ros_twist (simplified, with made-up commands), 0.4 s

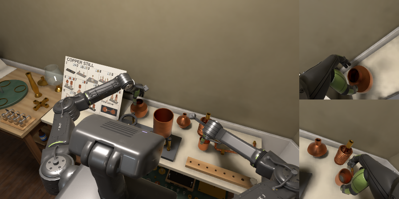R 556 -175 89, 5 15 -99, 95 -30 1, 64, tips 14 7 124, 23 87 125, 7 86 125, -10 40 66, -21 39 59. L 647 241 121, 0 0 -100, -100 -1 0, 65, tips 15 -7 124, 24 -87 125, 6 -87 125, -10 -40 66, -21 -39 60. Base. Camera -141 -159 909, 69 29 -67, 39 -92 1

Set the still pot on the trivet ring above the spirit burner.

right_twist: {linear: {x: 0.000, y: 0.000, z: 0.000}, angular: {x: 0.00, y: 0.00, z: 0.00}}
right_gripper: {position: 0.064}
right_thumb: {thumb_x: 0.000, thumb_y: 0.000, thumb_z: 0.000}
right_index: {index_x: 0.000, index_y: 0.000, index_z: 0.000}
right_middle: {middle_x: 0.000, middle_y: 0.000, middle_z: 0.000}
right_ring: {ring_x: 0.000, ring_y: 0.000, ring_z: 0.000}
right_little: {little_x: 0.000, little_y: 0.000, little_z: 0.000}
left_twist: {linear: {x: -0.002, y: -0.004, z: -0.030}, angular: {x: 0.02, y: 0.00, z: 0.02}}
left_gripper: {position: 0.065}
left_thumb: {thumb_x: 0.000, thumb_y: 0.000, thumb_z: 0.000}
left_index: {index_x: 0.000, index_y: 0.000, index_z: 0.000}
left_middle: {middle_x: 0.000, middle_y: 0.000, middle_z: 0.000}
left_ring: {ring_x: 0.000, ring_y: 0.000, ring_z: 0.000}
left_little: {little_x: 0.000, little_y: 0.000, little_z: 0.000}
cmd_vel: {linear: {x: 0.000, y: 0.000}, angular: {z: 0.000}}
